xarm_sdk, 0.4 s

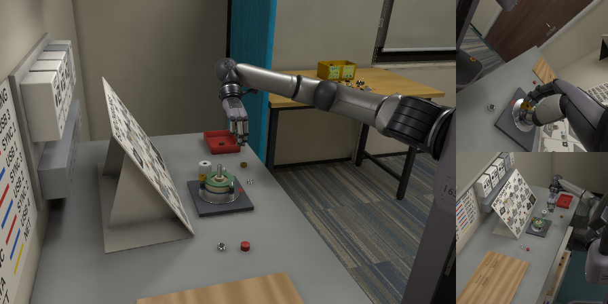R 310 -494 127, 4 13 -99, 35 93 13, 12, tips 13 26 105, 20 51 105, 5 51 105, -9 36 47. Base. Camera 872 263 546, -51 -74 -43, -83 56 4
arm.set_servo_cartesian([310.0, -493.6, 126.9, 172.3, -0.2, 159.2])
arm.set_gripper_position(131)
arm.move_thumb(12.5, 26.1, 104.5)
arm.move_index(19.6, 51.4, 105.4)
arm.move_middle(5.3, 50.7, 104.9)
arm.move_ring(-9.1, 36.0, 46.9)
base.move(0.0, 0.0, 0.0)

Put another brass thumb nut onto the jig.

arm.set_servo_cartesian([370.8, -480.6, 94.5, 172.6, -0.2, 177.0])
arm.set_gripper_position(0)
arm.move_thumb(14.5, 40.1, 100.5)
arm.move_index(18.6, 44.4, 103.4)
arm.move_middle(4.4, 44.7, 102.9)
arm.move_ring(-9.1, 36.0, 46.8)
